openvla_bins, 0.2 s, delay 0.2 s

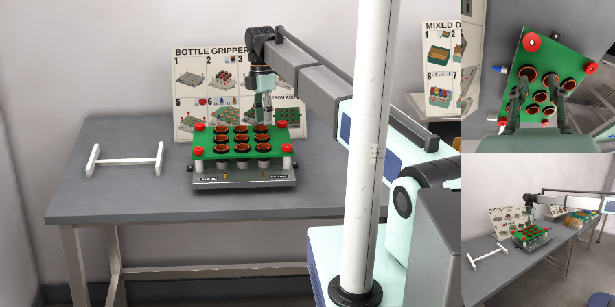R 95 -102 1832, 6 95 30, 45 24 -86, 38. Camera 923, -3 -88 -48

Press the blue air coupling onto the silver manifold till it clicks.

117 122 148 117 84 119 101
